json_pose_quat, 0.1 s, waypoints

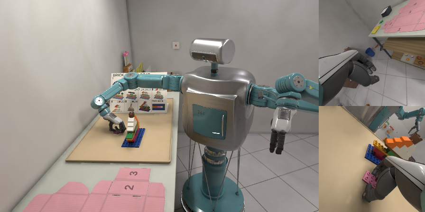R 429 -455 3, 0 0 -100, -22 98 0, 20, tips 16 19 106, 18 64 107, 6 44 75. L 428 351 200, 0 0 -100, -99 -13 0, 16, tips 15 -31 124, 21 -62 125, 4 -63 126. Base. Camera 1105 380 617, -73 -55 -40, -59 81 -5
{"right": {"position": [0.429, -0.455, 0.003], "rotation": [0.000, 0.110, -0.994, -0.001], "gripper": 0.020, "thumb": [0.016, 0.019, 0.106], "index": [0.018, 0.064, 0.107], "middle": [0.006, 0.044, 0.075]}, "left": {"position": [0.428, 0.351, 0.200], "rotation": [0.001, 0.753, -0.658, 0.001], "gripper": 0.016, "thumb": [0.015, -0.031, 0.124], "index": [0.021, -0.062, 0.125], "middle": [0.004, -0.063, 0.126]}, "base": [0.000, 0.000, 0.000]}

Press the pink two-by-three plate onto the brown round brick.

{"right": {"position": [0.429, -0.457, 0.002], "rotation": [0.001, 0.109, -0.994, 0.002], "gripper": 0.018, "index": [0.018, 0.062, 0.107]}, "left": {"position": [0.428, 0.350, 0.201], "thumb": [0.016, -0.031, 0.125]}}
